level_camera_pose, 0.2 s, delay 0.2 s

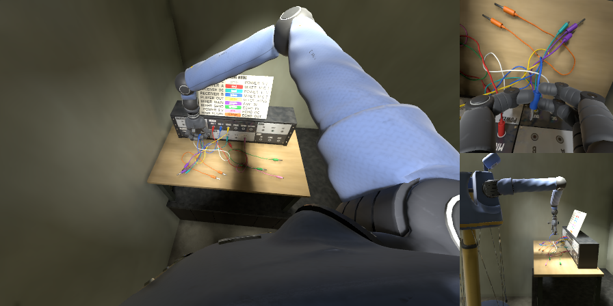R -182 701 640, 0 100 3, -100 0 2, 5, tips 0 -15 157, 15 12 159, -15 13 160. Head -19 53. Camera 856, 1 80 60, 100 -1 0
R455675410500600503400500502005t500500500i500500500m500500500 E500500

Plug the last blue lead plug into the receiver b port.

R453679422500600504400500496000t500518488i500485492m500482490 E501500
